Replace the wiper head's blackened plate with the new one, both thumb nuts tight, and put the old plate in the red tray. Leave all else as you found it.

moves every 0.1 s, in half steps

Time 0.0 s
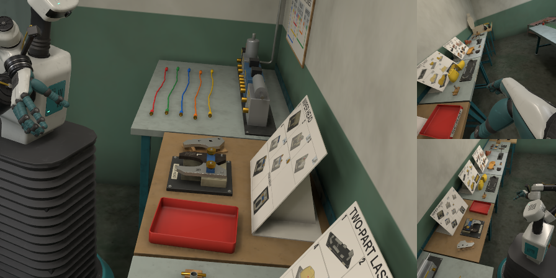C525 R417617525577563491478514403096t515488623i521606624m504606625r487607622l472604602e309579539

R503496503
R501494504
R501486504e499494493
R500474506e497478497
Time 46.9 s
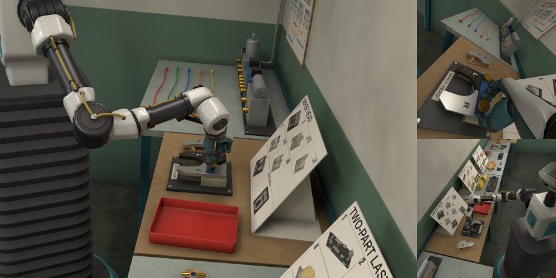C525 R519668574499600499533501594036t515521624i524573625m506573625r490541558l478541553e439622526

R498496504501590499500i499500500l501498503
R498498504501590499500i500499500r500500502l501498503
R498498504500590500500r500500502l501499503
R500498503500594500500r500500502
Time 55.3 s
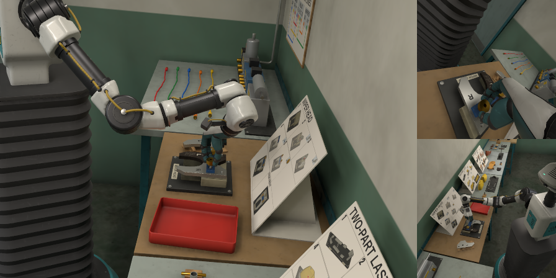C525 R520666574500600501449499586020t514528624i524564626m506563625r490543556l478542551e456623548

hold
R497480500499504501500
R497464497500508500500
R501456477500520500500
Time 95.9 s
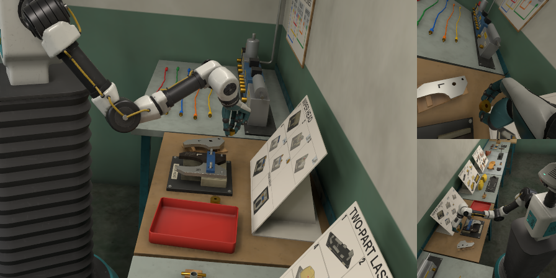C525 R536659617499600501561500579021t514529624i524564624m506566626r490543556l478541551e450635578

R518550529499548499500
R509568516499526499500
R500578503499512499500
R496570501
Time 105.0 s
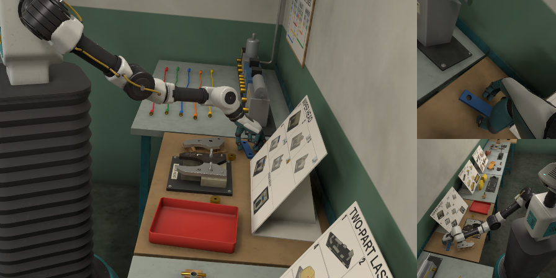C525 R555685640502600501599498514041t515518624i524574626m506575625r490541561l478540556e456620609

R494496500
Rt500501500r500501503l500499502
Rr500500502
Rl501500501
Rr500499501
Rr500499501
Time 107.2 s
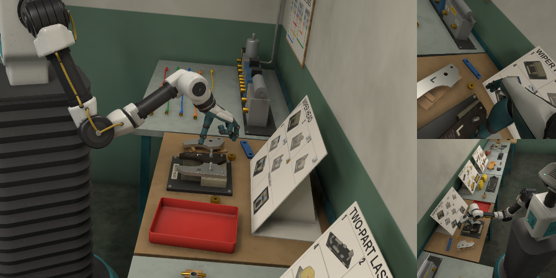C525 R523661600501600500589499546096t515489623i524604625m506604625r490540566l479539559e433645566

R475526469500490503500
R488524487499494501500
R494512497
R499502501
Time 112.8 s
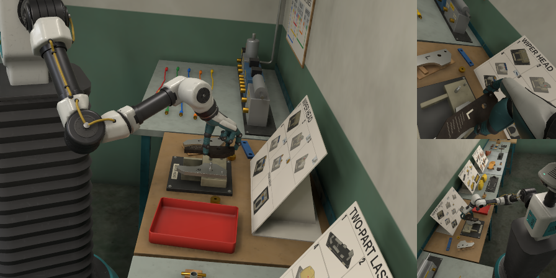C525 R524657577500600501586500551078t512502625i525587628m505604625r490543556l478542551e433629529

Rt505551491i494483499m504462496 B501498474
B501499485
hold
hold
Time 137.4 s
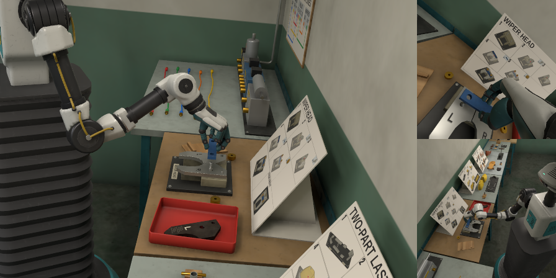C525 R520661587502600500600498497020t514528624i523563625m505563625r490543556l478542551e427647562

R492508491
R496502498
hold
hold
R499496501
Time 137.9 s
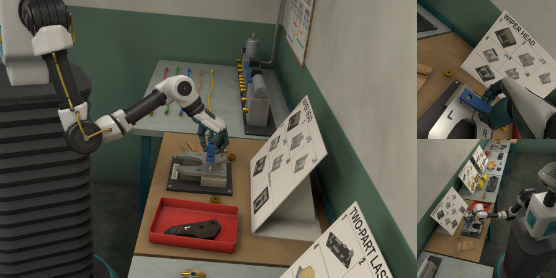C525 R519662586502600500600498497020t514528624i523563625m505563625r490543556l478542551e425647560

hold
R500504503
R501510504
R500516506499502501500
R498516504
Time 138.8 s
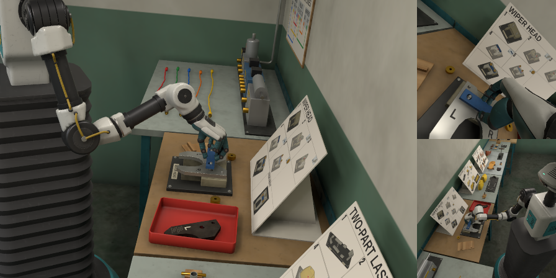C525 R520669586502600500600498496020t514528624i523563625m505563625r490543556l478542551e423648562

R497514503
R497512503
hold
hold
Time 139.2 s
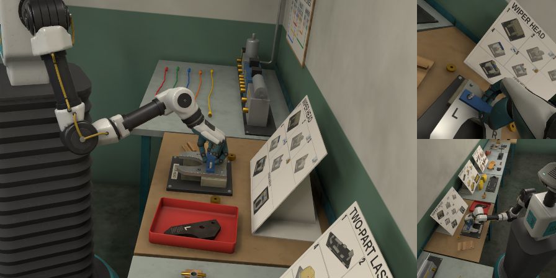C525 R520672587502600500600498496020t514528624i523563625m505563625r490543556l478542551e422648562

hold
Rt502526491i499486495m500488495
Rt501509498i500495499m500496499
Rt500499500i500501500m500501500
R499492501
R499476501t500498500i499502500m500502500
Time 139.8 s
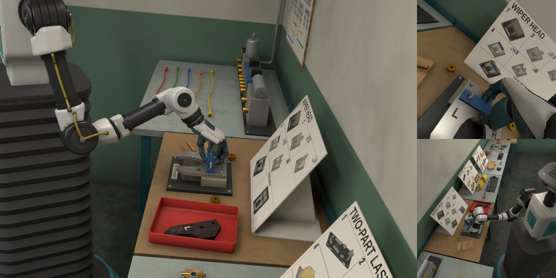C525 R520672586502600500600498496024t514527625i523565626m505566625r490543556l478542551e422648562

R501458504500498500500t500496500i499504500m500504500
R508446517500486500500t501490500i500511500m500510500r500500503l500498504
R520448536500470500500t501492500i501509500m501509500r500499504l500499503
R535466562499458501500r500498507l501498506
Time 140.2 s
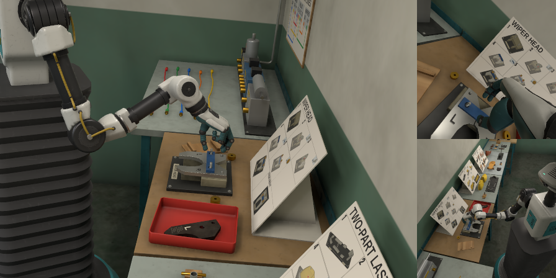C525 R523662591502600500599498510041t514518624i523575626m506575625r490542559l478540554e428647563

R547486584499452501500
R554496597500450503500r500501503l500500503
R552498596501450501500r500500502l500500502
R550502587500452500500r500500502
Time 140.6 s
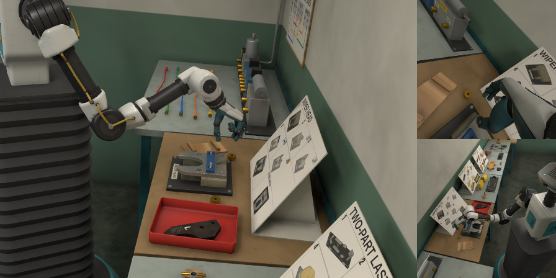C525 R532661608500600500592500540043t515518624i523575626m506576625r490541564l478540558e440642577

R543512577500456500500t500501500
R531532558501468499500l501500501
R515548535501480499500r500499501
R504552516
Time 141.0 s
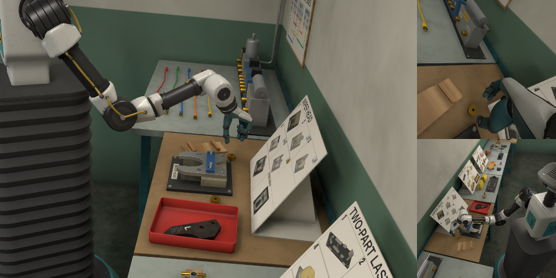C525 R539669620499600500579501562042t515518624i523575626m506576625r490540566l479539559e447638585

R498542504
R497526500
R497508500500500500500
R499498501
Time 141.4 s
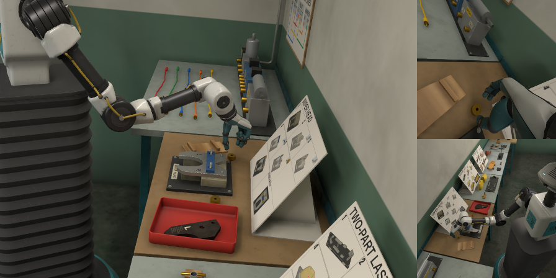C525 R539674621499600500579501562042t515518624i523575626m506576625r490540566l479539559e446638585

hold
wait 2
R497512500t501503499i500497499m500498499
R497528500t501509499i500494499m500496499r500501498l500500499
R494538500501498499500t500503500i500497500m500498500r500501500l500499500
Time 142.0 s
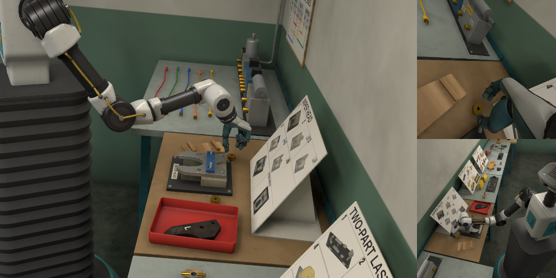C525 R540677620499600500579501562036t515522624i523573625m506574625r490540566l479539559e445638585

R496534501t500508499i500496499m500496499r500500498l500500499
R496530501t500496501i500502501m500501501r500500501l500500501
R496520501i500502500
R496510501t500494501m500502501
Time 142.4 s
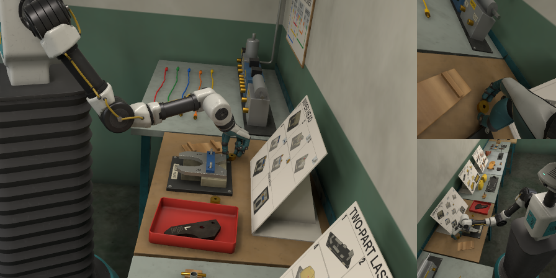C525 R539684620500600500578500562035t515523624i523572626m506573625r490540566l478539559e444639585

Ri500501500
Rt500499500
Rt500507500i500495500m500494500
R497496500t500513500i500488500m500488500
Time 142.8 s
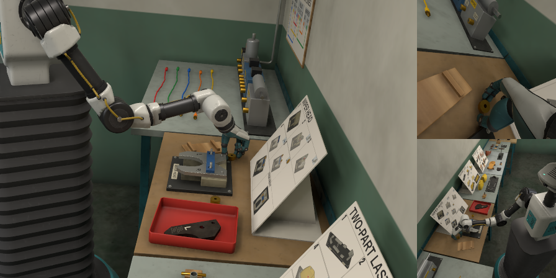C525 R539684621500600500578500562032t515523625i524570625m506571626r490541566l478539560e444639585

Rt500503500i500498500m500499500
Rt500508498i500496499m500497498r500500499l501500499
Rt501513496i499495498m500495497r500500497l501500497
Rt501518495i499490498m500490497
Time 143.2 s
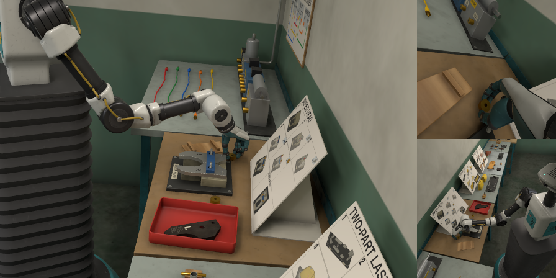C525 R539685620500600500578500562022t515529624i524566625m506567625r490541564l479539558e444639585

Ri499491498r500500497l501500497
Rr500500497l501500497
hold
Rr500500497l500500498
Rr500500497l500500498
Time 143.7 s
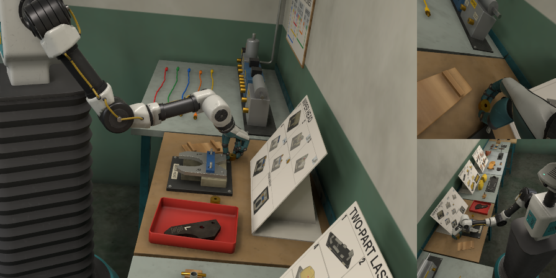C525 R539684620500600500578500562021t515529624i524565625m507566625r490540560l479539554e444639585

hold
R499484501
R499464501r500501498l500501499
R499438501
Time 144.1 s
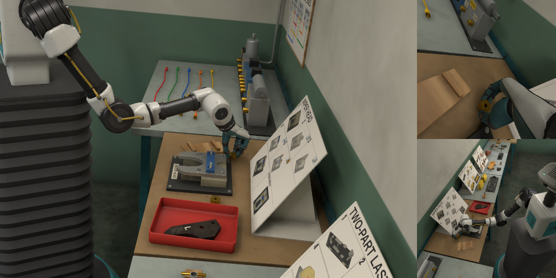C525 R539682620500600501578500562021t515529624i524565625m507566625r490540558l479539553e444639585

R497416500
R494408497499490499500
R489414491499470499500r499501499l500501499
R480436478500448500500
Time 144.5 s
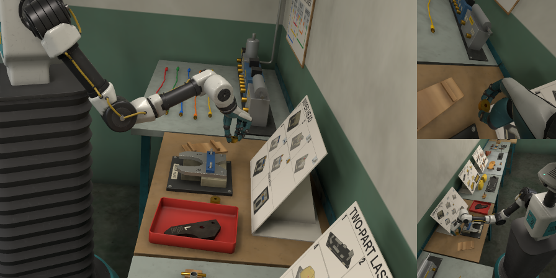C525 R538665620501600500572499569021t515529624i524565625m507566625r490541557l479540552e447637583

R470460465501434501500
R461484454500426503500t502516495r500502499l500501500
R457492453499424501500
R457496453500424500500
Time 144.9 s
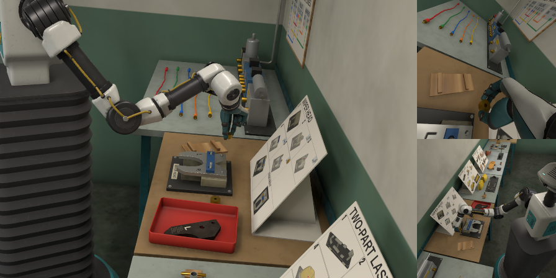C525 R532661611501600499532500595021t516529624i524565625m507566625r490543556l478542551e453634570

R457498453501422501500
R457498453501424501500
R458496454501426501500
R464500460501434501500
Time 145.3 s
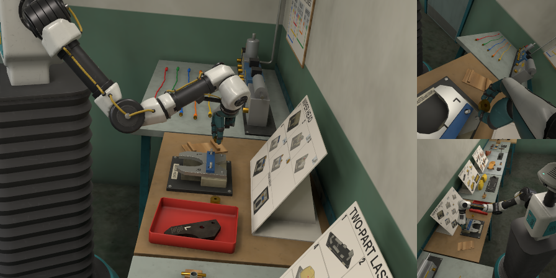C525 R524661602501600500480500598021t516530624i524565625m507566625r490543556l478542551e456629562

R473508470501446501500
R484510485499464501500
R492506494499480501500
hold
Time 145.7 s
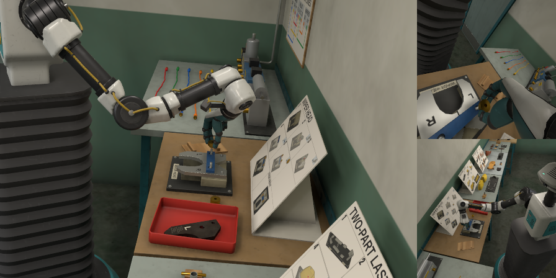C525 R520662597501600500453500589021t516530624i524565625m507566625r490543556l478542551e458627563

R496498498
hold
hold
hold
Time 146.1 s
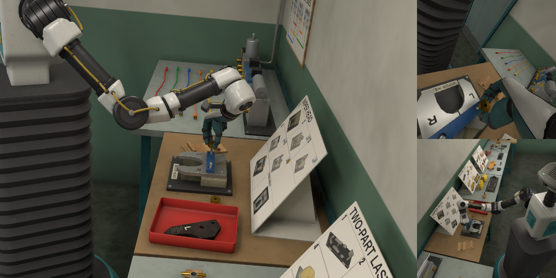C525 R520663597500600500452500588021t516530624i524565625m507566625r490543556l478542551e458627563

R497500503
R497504503
R496508501
R497510500
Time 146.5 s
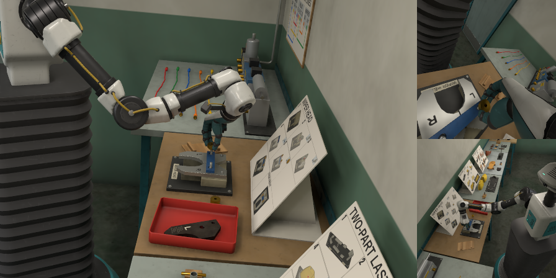C525 R520665597500600500452500588021t516530624i524565625m507566625r490543556l478542551e458628564

R497510500
R497510503
R497510503
R496508501
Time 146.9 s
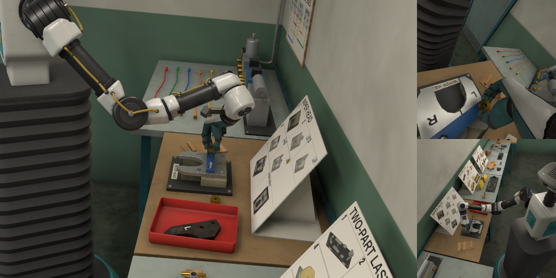C525 R520667597500600500452500588021t516530624i524565625m507566625r490543556l478542551e458628564

R497504500
hold
Rt500515495
hold
hold
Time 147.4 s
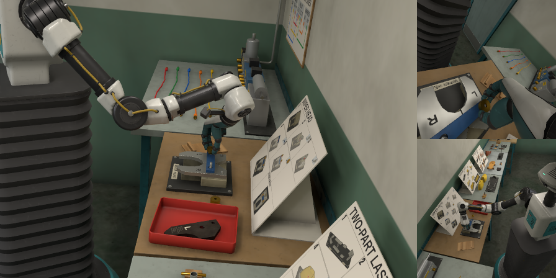C525 R520668597500600500452500588021t516529624i524565625m507566625r490543556l478542551e458628564

R497498500499542499500t501518495i499492498m499491497
R497498500499588499500
R497498500500610500500i498491497
R499498501501612499500
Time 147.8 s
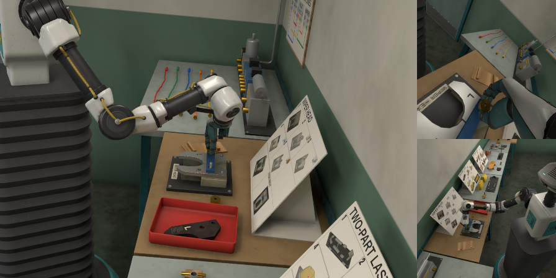C525 R520668597500600499498501600021t516530624i524565625m506566625r490543556l478542551e448633553

R499498501501614499500
R499498501501614499500
R500498503500612500500
R501498501499610499500
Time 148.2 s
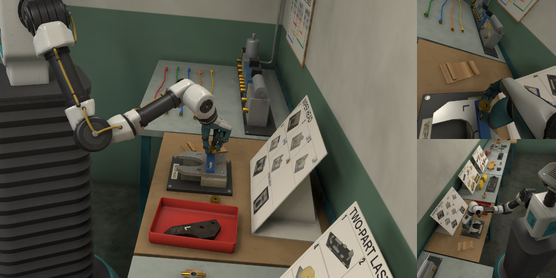C525 R520668597499600500569500572021t516530624i524565625m506566625r490543556l478542551e433641551

R501498501499608499500
R500498500499608499500
R500498500499612499500
R500498500497612500500
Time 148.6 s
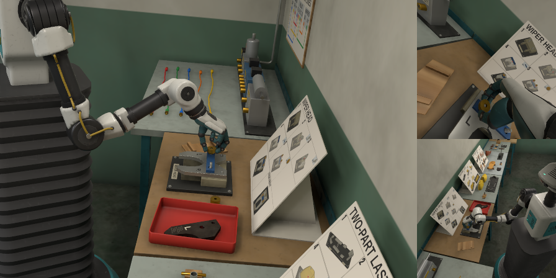C525 R520668598500600501600500505021t516529624i524565625m506566625r490543556l478542551e425649573

R500498500497612500500t499519494
R500498500497612500500
R500498500497612500500
R499498499500612500500
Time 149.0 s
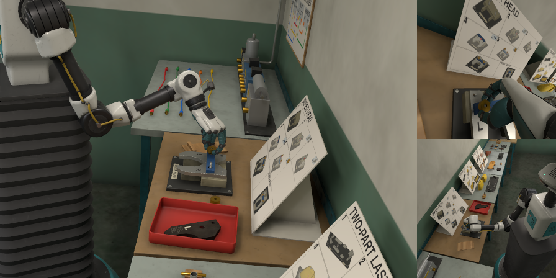C525 R520668598500600500573500432021t515529624i523564625m506566625r490543556l478542551e429645593

R499496499500612500500
R499496499499610501500t501516495i499493498m500493497
R497496500497574500500t500507498i500497499m500497499
R496496498500528500500t500499500i500501500m500501500
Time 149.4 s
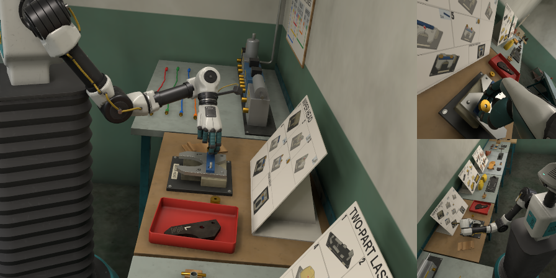C525 R520668598500600500512500401021t514528624i524564625m506566625r490543556l478542551e442637601

R496496498500468500500t501498500i500503500m500503500
R497498500500418500500t501496500i500505500m500505500
R496498501500390500500t500494499i500507500m500506500r500498504l501498502
R496496501500382500500t499494499r500499503l500499503
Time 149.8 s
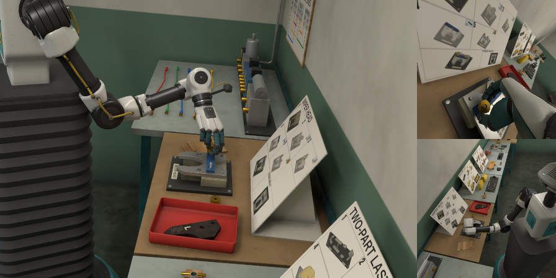C525 R520668598500600500553500415031t515524624i524569625m506571625r490543556l478542552e433643596

R497496500499380499500t500496500r500498507l501498505
R500496500500382497500t500499500r500500504l500499504
R500496503501384499500i500501501r500500504
R500494503501386499500t500501500r500500502l500500502
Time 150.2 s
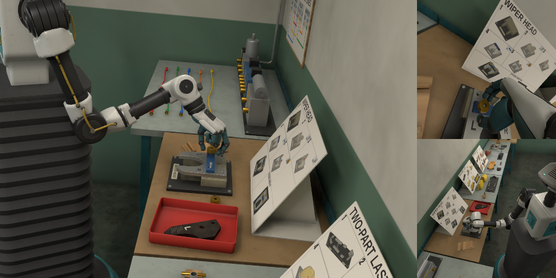C525 R520668597499600500598501481037t515520624i524573625m506573625r490542563l478540557e425648581

R498494504501386499500r500500502
R497494503501388499500l501500502
R498494504501390499500r500499501
R498494504503390500500r500499501
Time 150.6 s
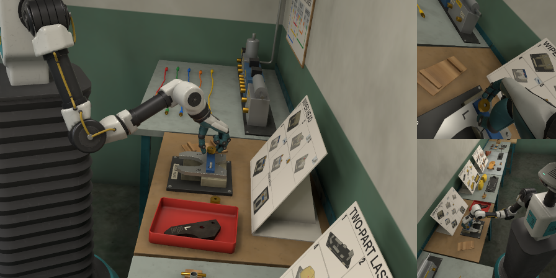C525 R520668597500600499584501555037t515521624i524573626m506573625r490541565l479539559e430645557

R498494504503386500500r500499501
R500494503503384500500
R500494503503382500500t500510500i500488499m500490500r500500501
R500492503503382500500t500511500m500489500
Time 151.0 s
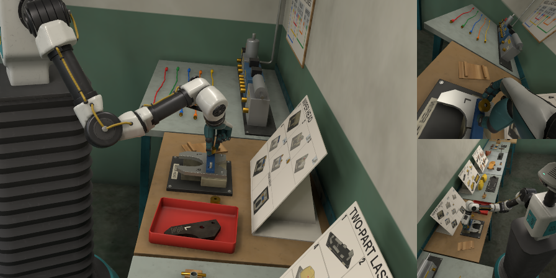C525 R520668597500600498519502598033t515522624i524571626m506571625r490540566l479540559e444635551

R498492504503400500500t500510500i500494500m500490500
R497492503503442500500t500500501i500501500m500501500
R496494501503500500500t500505498i499495498m500497498r500500499
R497496500500560500500t500514496i499491498m500494497r500500497l500500498
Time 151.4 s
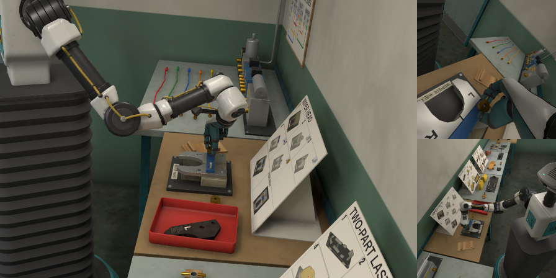C525 R520668598500600500478500597024t516527625i524567626m506566625r490540566l479540559e452631557

R497496500500600500500t501520493i498489497m500490496
R496496501500616500500r500500497l501500497
R497496503501618499500t503519494i498488497m500490497r500500497
R498494504501612499500t504518495l501501498
